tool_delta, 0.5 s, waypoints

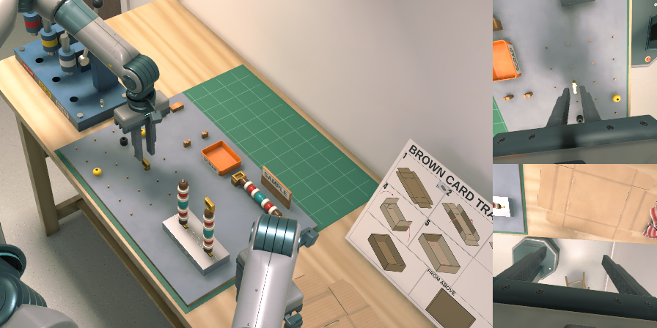R 96 1207 715, 0 100 0, 55 0 -84, 128. L -181 1405 1318, 0 100 0, -79 0 -61, 23. Base. Camera 1480, 4 74 68, 100 -5 0

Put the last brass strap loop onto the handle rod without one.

R500500500500500500500 L501498539 B501500500
